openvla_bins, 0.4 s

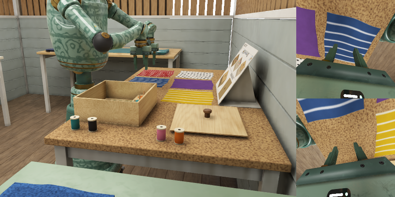R -40 -175 1517, 1 96 28, 96 6 -25, 50. L 7 -225 1682, 1 96 28, -97 -6 25, 50. Base. Camera 1202, 0 -96 -29

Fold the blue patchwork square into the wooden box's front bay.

133 127 184 127 130 129 115 134 127 183 130 131 129 115 128 128 128
